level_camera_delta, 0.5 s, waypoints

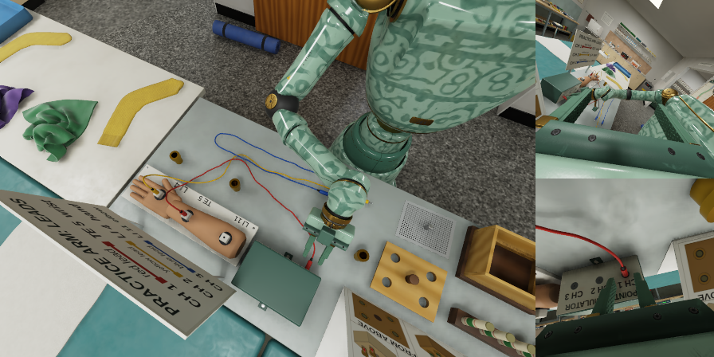R 100 659 52, -30 74 -60, 88 -2 -48, 32. L 457 320 53, -91 7 40, 33 -44 84, 110. Base. Camera 737, -3 93 38, 100 3 0

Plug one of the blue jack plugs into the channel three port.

R510470540501466500500 L500499500500500500500 B500499500
